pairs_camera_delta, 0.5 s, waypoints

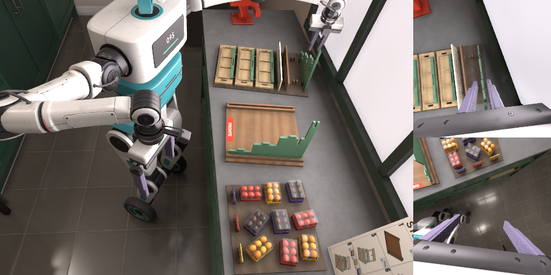R -137 95 833, -4 61 79, -43 71 -57, 128. L 489 -410 1352, 0 41 91, 99 12 -5, 26. Base. Camera 1816, 4 -61 -79

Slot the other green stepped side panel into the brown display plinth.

R: position x=+0 y=+0 z=+0 | L: position x=-3 y=+48 z=+62 rotation rx=+0.1 ry=-0.1 rz=+0.0 | base forward=+0 left=+0 turn_left=+0.0
